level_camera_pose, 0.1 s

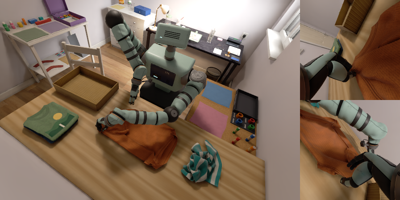R -17 700 596, 0 100 0, -33 0 -94, 35, tips 12 16 104, 18 63 105, 3 64 105. L -187 769 413, -14 96 -24, 89 1 -46, 0, tips 13 -34 103, 16 -47 105, 3 -46 105. Base. Camera 794, 9 75 66, 99 -12 0
R496675399500600500467500406035t500500500i500500500m500500500 L453692353486596476589501454000t500500500i500500500m500500500 B500500500

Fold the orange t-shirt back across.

R495675399500600500467500406035 L453693353486596476589501454000t503483492i501513495m500505498
